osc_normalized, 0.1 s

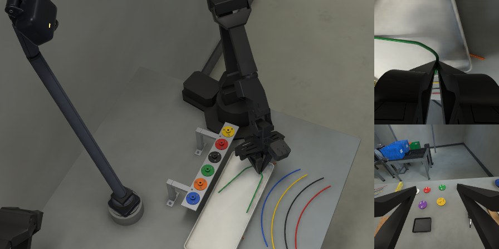R 267 -472 319, 87 27 -40, 27 -96 -7, 66. L 250 316 34, 25 -30 -92, 36 91 -21, 2. Camera 686 -435 1482, -40 43 -81, 79 61 -7

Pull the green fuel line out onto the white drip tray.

[0.000, 0.000, 0.000, 0.000, 0.000, 0.000, -1.00, 0.000, 0.000, 0.000, 0.000, 0.000, 0.000, 0.28]
